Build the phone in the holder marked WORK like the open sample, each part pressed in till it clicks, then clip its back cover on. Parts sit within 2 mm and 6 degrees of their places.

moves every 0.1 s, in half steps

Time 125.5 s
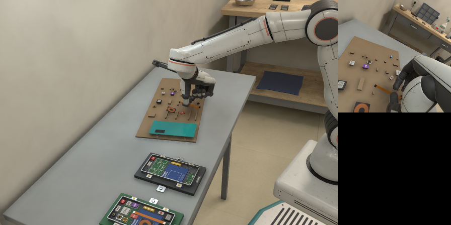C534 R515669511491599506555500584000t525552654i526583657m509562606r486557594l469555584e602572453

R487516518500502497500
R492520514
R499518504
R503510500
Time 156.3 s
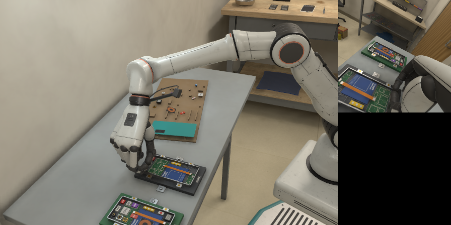C534 R476668422514599493454500411000t524554655i526579657m509562597r486558587l470557578e579585450

R504502504499500501500
R504506507497502503500
R504506504
R503502500
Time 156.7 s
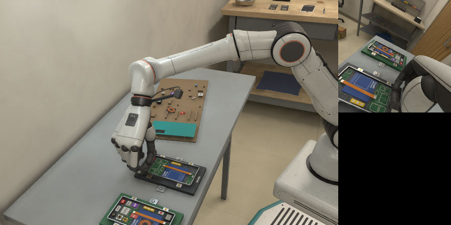C534 R476669423513599492453499412000t524554655i526579657m509562597r486558587l470557578e579585450

hold
hold
hold
Rt501502499i500498499
Rt500501500i500499500
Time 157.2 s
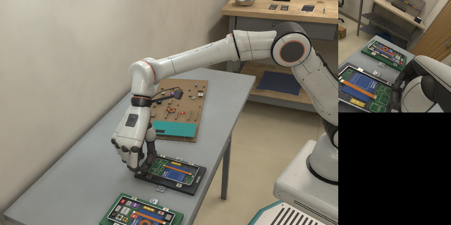C534 R476669422513599492453499412000t524554655i526579657m509562597r486558587l470557578e579585450

R501496501t500499500i500501500
Rt500498500i500502500
Rt500497500i500503500
Rt500494500i499507500m500500503r500500503l500499502
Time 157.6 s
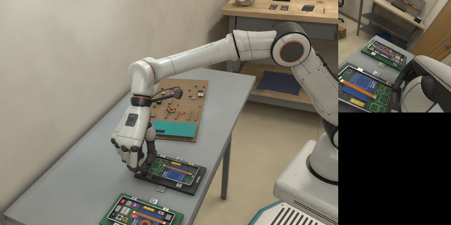C534 R476669423513599492453499412000t524552655i526580657m509562597r486558587l470557578e579585450

Rt500491500i499509500
Rt500493500m500500503l500500504
Rm500500503r500500503l500500502
Ri499501499m500500503r500500503l500500502
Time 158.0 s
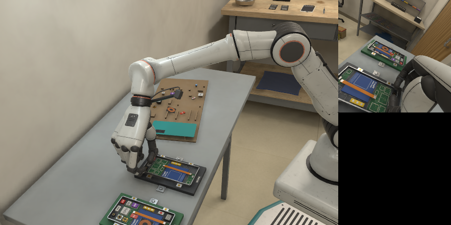C534 R476669423513599492453499412010t524545655i525589657m509562601r486558590l469556581e579585450

Rm500500503r500500503l501500502
Rm500500503r500499502l501500502
R503496500r500499502
R503490500
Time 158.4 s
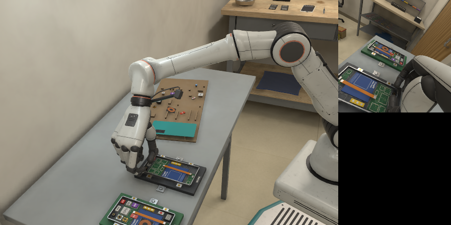C534 R476669423513599492453499412010t524544655i525590656m509562605r486557594l470556584e579585450

R504482501
R506482506500508500500
R510486513500518500500
R514488523500526500500
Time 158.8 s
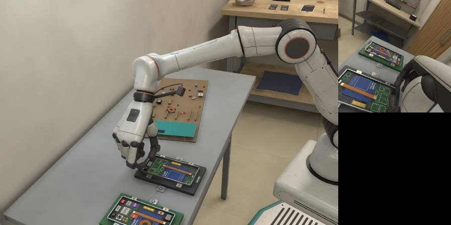C534 R477666425512599491445499416010t524544655i525590656m509562605r486557594l470556584e582583450

R517484531501532501500
R521484538501536501500
R524486541501538501500
R525488545501538501500
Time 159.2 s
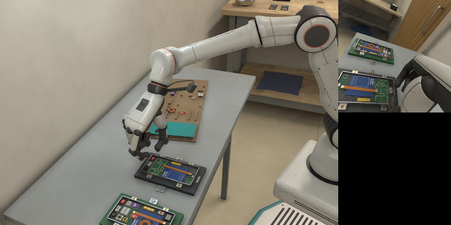C534 R481663433509599488424499435010t524544655i525590656m509562605r486557594l470556584e594576451

R527488547501538501500
R527490549503538500500
R528492551503538500500
R527492552503536500500
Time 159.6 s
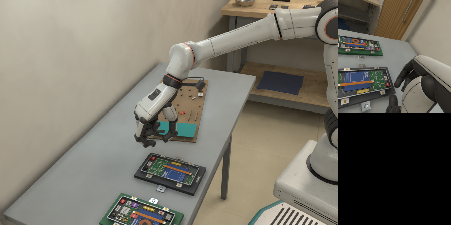C534 R485662442506599486410499456010t524544655i525590656m509562605r486557594l470556584e607571451

R528492554503536500500
R528494551503536500500
R528494554503538500500
R528494554503538500500
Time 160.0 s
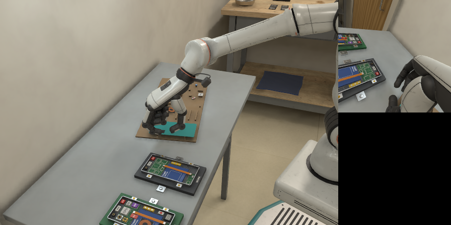C534 R491661455501599485401499487010t524544655i525590656m509562605r486557594l470556584e617568449

R530494555503538500500
R530496555504536499500
R530496555504536499500
R530496558504538499500
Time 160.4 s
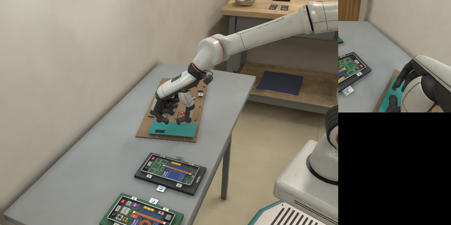C534 R497660466497599486401499512010t524544655i525590656m509562605r486557594l470556584e626566448

R530496558504538499500
R528498557504538499500
R527500555504538499500
R528498557503536497500
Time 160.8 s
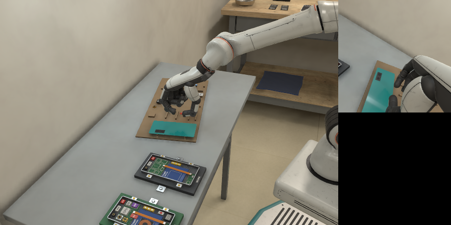C534 R503660480493599489410499544010t524544655i525590656m509562605r486557594l470556584e632566446

R528498557503536497500
R528500557503538497500
R528502557504538499500
R528502557504538499500
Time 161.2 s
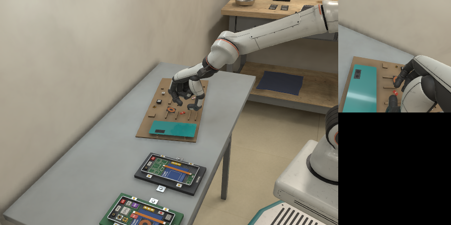C534 R509660492491599491426499567010t524544655i525590656m509562605r486557594l470556584e635566445

R528500554503538497500
R527502555503538497500
R527502555503538497500
R527504555503538497500
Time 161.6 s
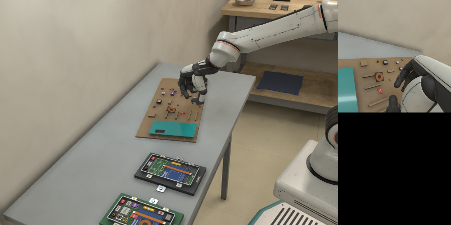C534 R515661504489599494448500585010t524544655i525590656m509562605r486557594l470556584e635566445

R527504555504540496500
R524504552503538494500
R524504549501538496500
R524506549503538497500
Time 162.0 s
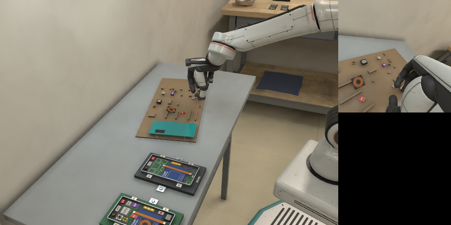C534 R520662515489599497475500597010t524544655i525590656m509562605r486557594l470556584e631566447

R523508548503538497500
R523508545503538497500
R520510542500538497500
R518510538500538497500
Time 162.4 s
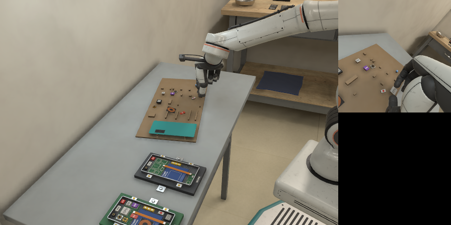C534 R525664525490599500503501600010t524544655i525590656m509562605r486557594l470556584e625567450

R516512533503534497500
R511512523503528497500
R507508513500520497500
R504510507
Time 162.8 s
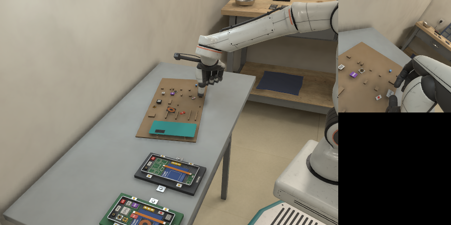C534 R527667529491600502522500598010t524544655i525590656m509562605r486557594l470556584e619568453

R503510503501504499500
R503506500
R501502499
hold
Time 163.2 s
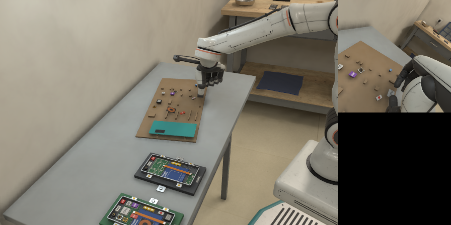C534 R527668529491600502522500597010t524544655i525590656m509562605r486557594l470556584e617568453

hold
R496502501
R490508504499498501500
R492512503
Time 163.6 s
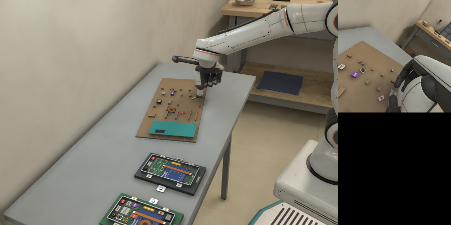C534 R525669529491600502522500598010t524544655i525590656m509562605r486557594l470556584e616568454

R500510500
R501506499
R503504500
hold
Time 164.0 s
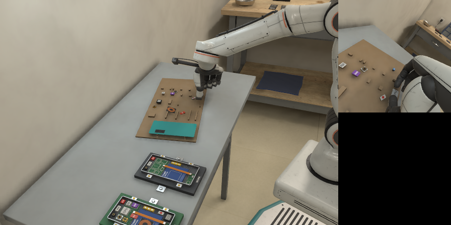C534 R525671530491600502522500598010t524544655i525590656m509562605r486557594l470556584e615568454

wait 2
Rt500505500i500495500
hold
Ri501495500
Rt500503500i501495500
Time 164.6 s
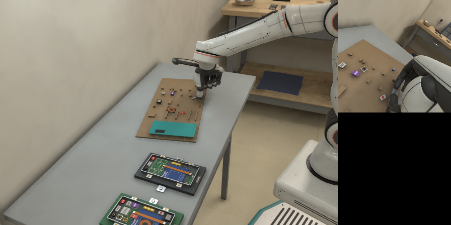C534 R525671530491600502522500598004t524548655i525586657m509562605r486557594l470556584e615568454

Rt500498499i500499499
Rt500500499i500498499m500500497r500501497l500500498
R501496499m500500496r500500496l500500496
R501486499t500503499i500497499m500500495r500500496
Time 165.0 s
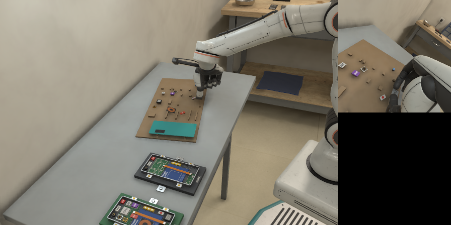C534 R525671530491600502522500598005t524547654i525585656m509562603r486557593l470556583e615568454

R497478489500502500500m500500496r500500496l501501497
R490472473500504500500m500500496r500501497l501501498
R480470449500504500500r500501497
R472472426500504500500l500500499
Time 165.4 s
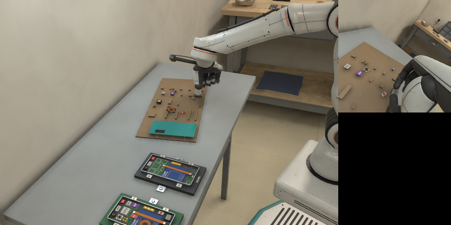C534 R523667525491600502524500597005t524547655i525584657m509562598r486558588l470557579e616568452

R466476412499506499500r499501498
R462482405499506499500
R460486401499506499500
R460490401
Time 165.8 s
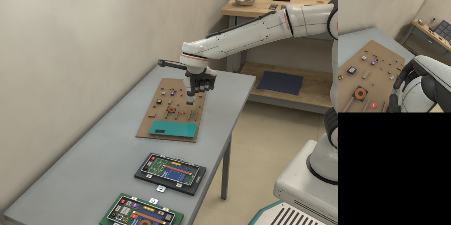C534 R514661503491600503529499596005t524547655i525584657m509562597r486558586l469557578e613569449

R460492401497504500500
R462494402497506500500
R460496401497504500500
R460498401497504500500
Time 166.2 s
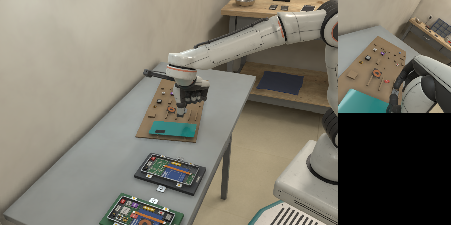C534 R506660482492600504532499595005t524547655i525584657m509562597r486558586l469557578e605571445

R460500401497504500500
R460502401499506501500
R460502401499506501500
R460504401497504500500
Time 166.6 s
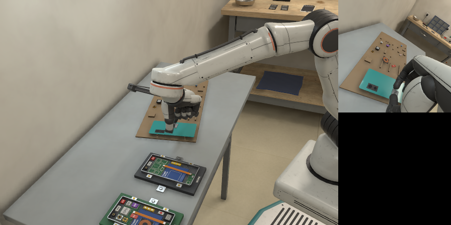C534 R497660460491600504537499593005t524547655i525584657m509562597r486558586l469557578e595575439

R460506401497504500500
R460510401497504500500
R462514402499506501500
R465516411499506501500
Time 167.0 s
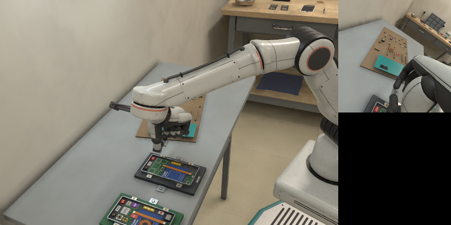C534 R488662439492600504541499591005t524547655i525584657m509562597r486558586l469557578e583583431

R469520424499504501500
R477522443497504500500
R487520467
R494516489
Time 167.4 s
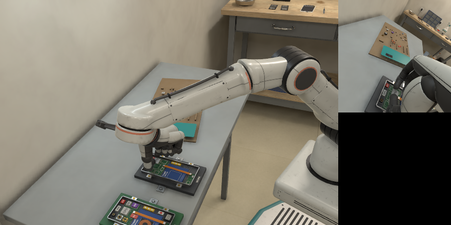C534 R483667426493600504544499590005t524547655i525584657m509562597r486558586l469557578e575592424

R499508499
R501504501
hold
hold
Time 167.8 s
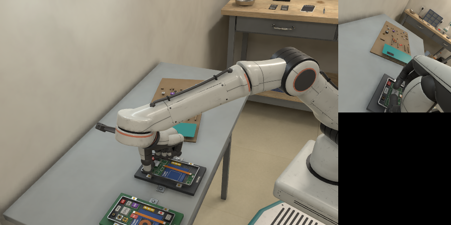C534 R483668426492600504543500590005t524547655i525584657m509562597r486558586l469557578e575592424

hold
R501502501500502506500
R503506503503502508500
R503506503501502507500
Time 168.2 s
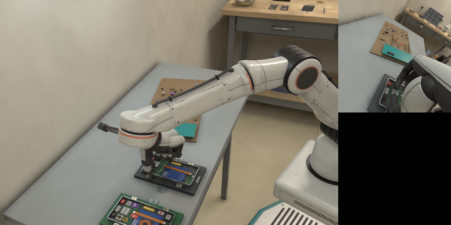C534 R482669426489599505544501590005t524547655i525584657m509562597r486558586l469557578e576591424

R503504500
R503504503500500500500
R501504501
hold
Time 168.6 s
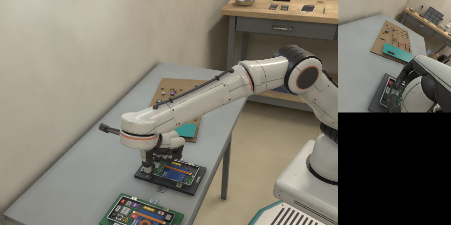C534 R482670426488599505544501590005t524547655i525584657m509562597r486558586l469557578e576591425

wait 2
Rt500501500i500499500
Rt499500500i500499500
Rt500499500i500501500
Rt500498500i500502500
Rt501497500i500503500
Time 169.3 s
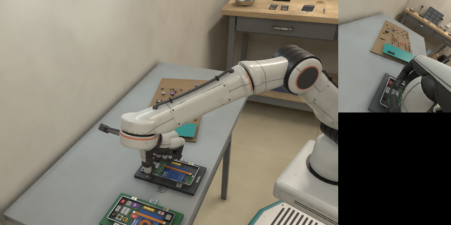C534 R482670426488599505544501590005t524547655i525585657m509562597r486558586l469557578e576591424

Rt500499500i499503500m500500503r500500503l500500502
Rm500500506l501498504
Ri500501500m500500506r500501504
R503494500r500500503l501499504
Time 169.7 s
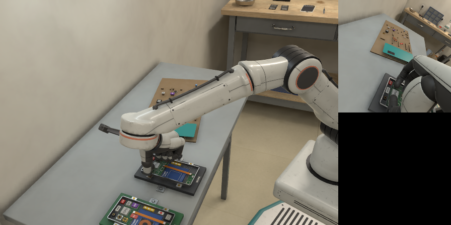C534 R482670426488599505544501590009t524545655i525588657m509562602r486558589l470555582e576591424

R503486500t501500500m499500503r500500503
R503482503500504500500
R504484507501512501500r500499502
R506486514501520504500
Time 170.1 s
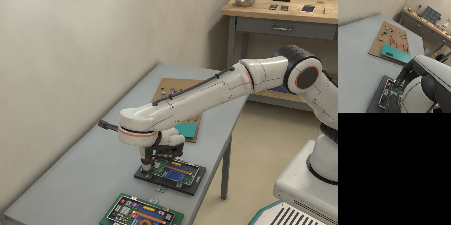C534 R483668427488599506548501588009t525545655i525588657m509561605r486558592l470555584e576591425

R510484521501528507500
R513484527500532508500
R513486530501534510500r500500501
R513488533500534511500
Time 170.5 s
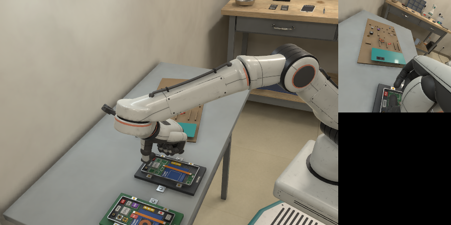C534 R484665432483598510567504575009t525545655i525588657m509561605r486557593l470555584e575591427

R514490534500534511500
R517490537500534511500
R517492537499532513500
R517492540499534513500
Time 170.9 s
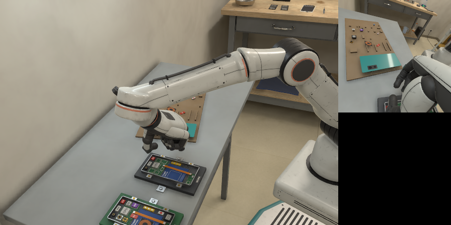C534 R487663440477596514583512555009t525545655i525588657m509561605r486557594l470555584e577588432

R516492538499534513500
R516494541497534514500
R517494540496532513500
R516494541494532511500
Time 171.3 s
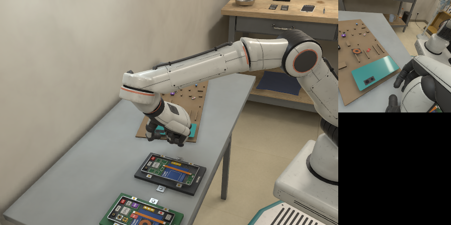C534 R489662448472594519591520535009t525545655i525588657m509561605r486557594l470555584e580585437

R516494541494532511500
R517496542494534508500
R516496541494532508500
R514498542493532507500
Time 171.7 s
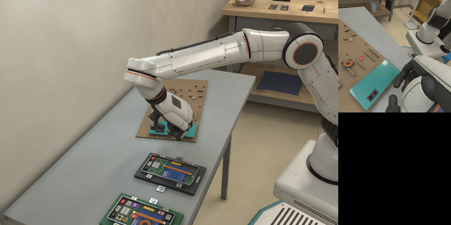C534 R492661458470593523595529508009t525545655i525588657m509561605r486557594l470555584e583583442

R516498544492532506500
R516496544492532506500
R514496540492532506500
R513498541492532503500
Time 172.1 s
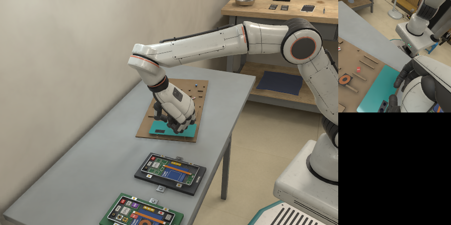C534 R495661467471593524593533482009t525545655i525588657m509561605r486557594l470555584e584582447

R513500544492532500500
R513502544489532497500
R511500542490532496500
R511500542492534492500
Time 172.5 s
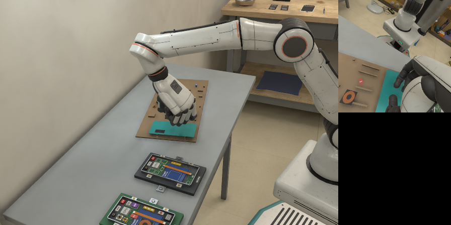C534 R497661475478595523587530460009t525545655i525588657m509561605r486557594l470555584e582584454

R510502541490532490500
R510504541492532489500
R510504541493534487500
R509506540493534484500
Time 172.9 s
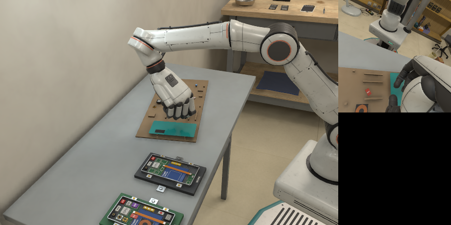C534 R500662485493598520574519435009t525545655i525588657m509561605r486557594l470555584e576590461

R509508540493534484500
R509508540496534484500
R509508537496534484500
R507512533497532486500
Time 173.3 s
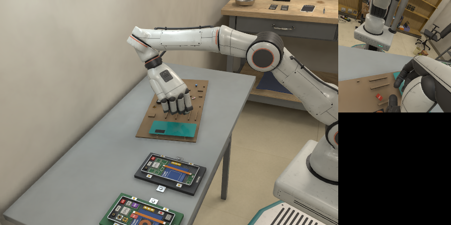C534 R502664493510598515556507418009t525545655i525588657m509561605r486557594l470555584e569600470

R507514527500530489500
R507512521500526492500
R504510516500520494500
R503508511500512497500
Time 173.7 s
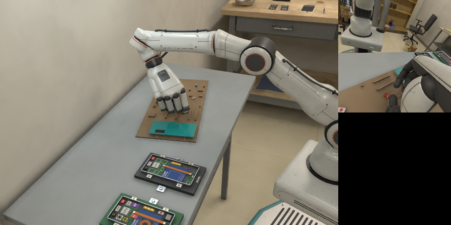C534 R504667498520597511539503408009t525545655i525588657m509561605r486557594l470555584e567605476

R503510503500506500500
R503508500
hold
hold
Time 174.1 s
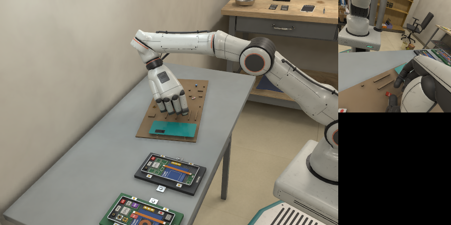C534 R504669498520597511536503407009t525545655i525588657m509561605r486557594l470555584e567605476

hold
R513506507499500499500t500501500i500499500
R520512511497502497500t500502499i500497499m500500499r500500498l500500499
R516516510t500502500i500497500m500500501r500499500l500500501
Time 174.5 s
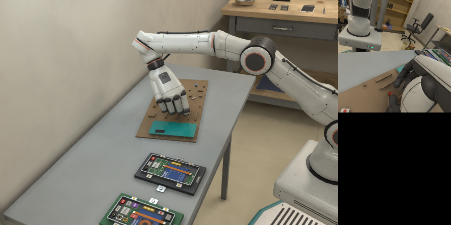C534 R505670499521597510536502407008t525545655i525588657m509561605r486557594l470555584e568605477

R506516503t500501500i500499500m500501500r500499500l501500500
R504512499t500502500i500498499m500501498r500500498l501500498
Rt500503500i500497500m500501501r500501500l501500500
R503498500t500501499i500497499m500500499r500501499l500500499
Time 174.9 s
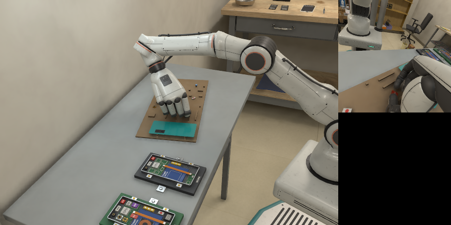C534 R506673500522597509536501407005t525548654i525586656m509562603r486557592l470555583e568605477

Rt500501500i500498500m500500502r500500502l500500502
Rr500500501l500500501
Rt500501500i500498499m500500498r500500498l500501498
Rt499503500i500497500m500500501r500500501l501500500
R503500500t500504500i501495500r500500501l500500501
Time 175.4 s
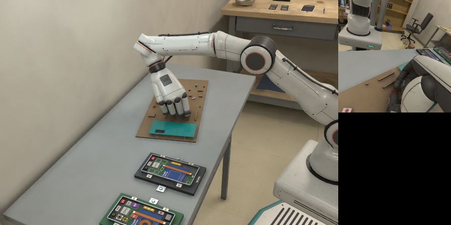C534 R506673500522597510536501407001t524550654i526583656m509561604r486557593l470556584e568605477

Rt500504501
R503500500t500503500i500495500
R503498500t500503500i500495500
R503492500t500499500i499500500
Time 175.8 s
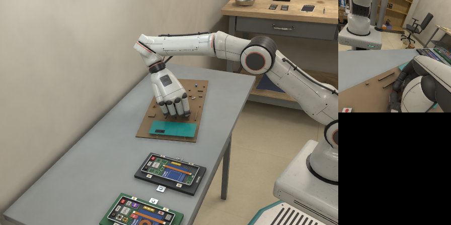C534 R506673500522597509536501407000t524553655i526579657m509561605r486557594l469556585e568605477

R503486500t500502499i500497499m500500498r500500498l501500498
R503480500m500500496r500500496l501500496
R503476500500498500500m500500495r500500496
R501476493500490503500t500502499i500498499m500500496r500500496l501500496
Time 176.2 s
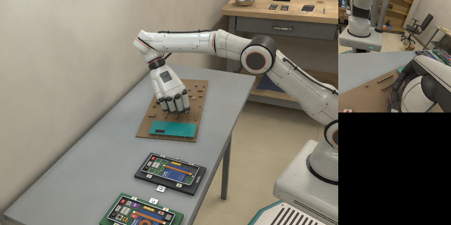C534 R506669500521597510537501407000t524555654i526576656m509561601r486557590l470556581e568604477

R500480486500482506500t500504501i500497501m500500504r500500503l500500503
R500480477501474507500i500498501
R501482470503470511500
R501482465503466514500t500501499i500497498m500501501r500500501l500500501
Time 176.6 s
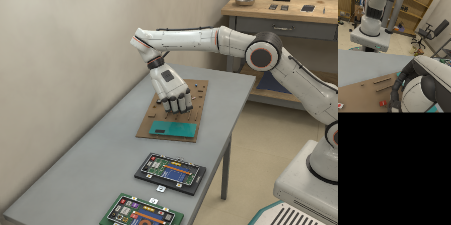C534 R505666495511598514555506417000t524557655i526576658m509561605r486557594l470556584e570599472

R503484469504472513500t500502498i501496498m500501497r500501497l501500497
R501492482501486507500m500500496r500500496
Rm500500495r500500496l501501496
Rm500500496r500500496l500501497
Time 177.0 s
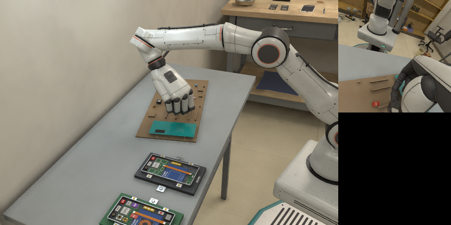C534 R504664491505599516563509423000t524557655i527574657m509562600r486557590l470556581e573594468

Rm500501496l500501497
hold
R503494500t500500499i500500499m499500500r499501499
R503486500t500492501i499509500m499500503r500500502l500500502
